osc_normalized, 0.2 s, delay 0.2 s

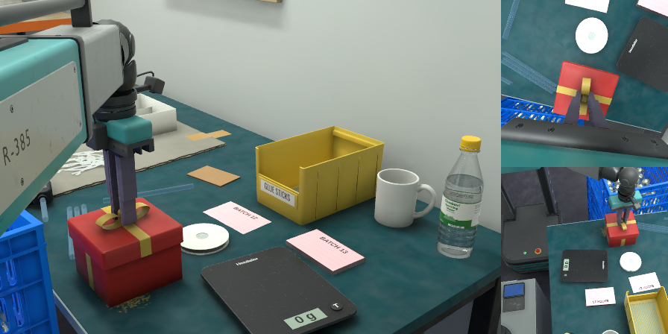R 471 571 116, 0 0 -100, 11 -99 0, 17. Camera 133 -193 527, 57 73 -38, 79 -61 0

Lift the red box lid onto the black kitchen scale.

[0.000, 0.001, 0.052, 0.000, 0.000, 0.000, 0.80]
